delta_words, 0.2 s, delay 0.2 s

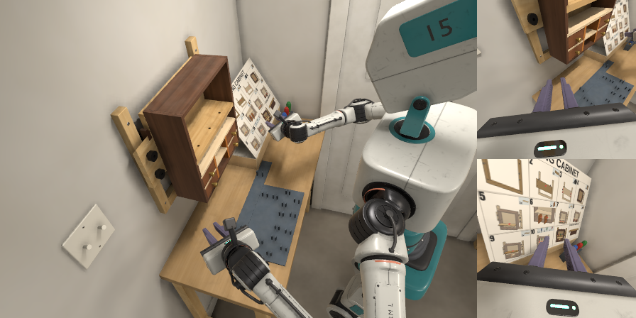R 57 846 1069, -31 42 85, 83 -32 46, 38. L -157 731 459, -45 53 72, 85 0 53, 22. Base. Camera 1040, -8 70 71, 99 11 0

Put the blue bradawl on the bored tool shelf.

R right 36 down 53 away 69 tipnear 4 cw 23 tipleft 10 L right 0 B500500500
